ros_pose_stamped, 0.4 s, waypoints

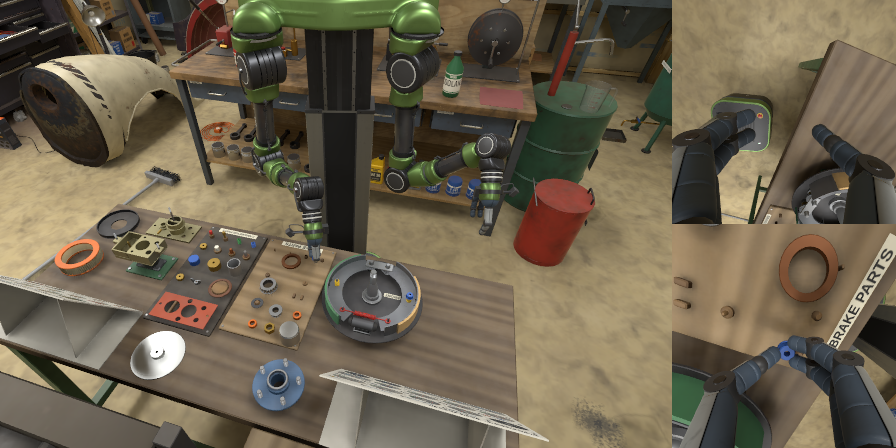R 366 -60 51, 0 0 -100, -98 -22 0, 7, tips 0 -12 145, 12 13 146, -12 12 146. L 306 453 169, 1 -1 -100, 100 0 1, 61, tips 0 40 145, 12 -39 147, -12 -39 147. Base. Camera 1226 71 998, -73 -5 -68, -6 100 -1
right_pose: {position: {x: 0.3659, y: -0.0595, z: 0.0509}, orientation: {x: -0.780, y: 0.626, z: -0.001, w: 0.001}}
right_gripper: {position: 0.0070}
right_thumb: {thumb_x: 0.0000, thumb_y: -0.0118, thumb_z: 0.1449}
right_index: {index_x: 0.0115, index_y: 0.0126, index_z: 0.1460}
right_middle: {middle_x: -0.0115, middle_y: 0.0120, middle_z: 0.1460}
left_pose: {position: {x: 0.3056, y: 0.4532, z: 0.1689}, orientation: {x: 0.705, y: 0.709, z: 0.000, w: 0.005}}
left_gripper: {position: 0.0614}
left_thumb: {thumb_x: 0.0000, thumb_y: 0.0397, thumb_z: 0.1455}
left_index: {index_x: 0.0115, index_y: -0.0388, index_z: 0.1466}
left_middle: {middle_x: -0.0115, middle_y: -0.0388, middle_z: 0.1465}
base: {forward: 0.0000, left: 0.0000, turn_left: 0.000}

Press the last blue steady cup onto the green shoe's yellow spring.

right_pose: {position: {x: 0.4701, y: -0.0513, z: 0.1413}, orientation: {x: -0.616, y: 0.788, z: -0.002, w: 0.000}}
right_gripper: {position: 0.0000}
right_thumb: {thumb_x: 0.0000, thumb_y: -0.0046, thumb_z: 0.1416}
right_index: {index_x: 0.0115, index_y: 0.0068, index_z: 0.1437}
right_middle: {middle_x: -0.0115, middle_y: 0.0057, middle_z: 0.1437}
left_pose: {position: {x: 0.3063, y: 0.4535, z: 0.1683}, orientation: {x: 0.705, y: 0.709, z: 0.000, w: 0.005}}
left_gripper: {position: 0.0619}
left_index: {index_x: 0.0115, index_y: -0.0389, index_z: 0.1466}
left_middle: {middle_x: -0.0115, middle_y: -0.0395, middle_z: 0.1465}
base: {forward: -0.0001, left: -0.0001, turn_left: 0.000}
